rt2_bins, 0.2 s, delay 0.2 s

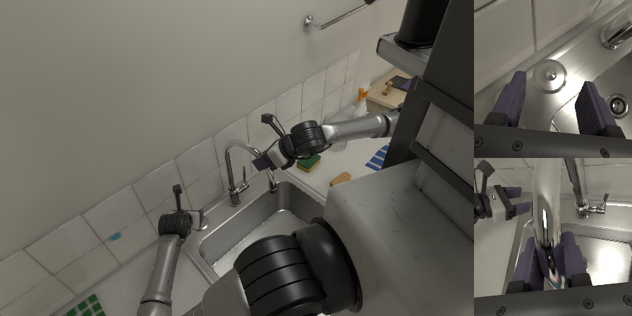R 473 102 1227, 46 58 -67, 66 -73 -19, 24. L 520 349 1021, 65 -27 -71, -39 -92 0, 58. Base. Camera -121 303 1853, 71 -15 -69, -30 -95 -10

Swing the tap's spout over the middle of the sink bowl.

0 126 133 128 128 128 118 110 128 128 128 128 128 128 99 128 128 128
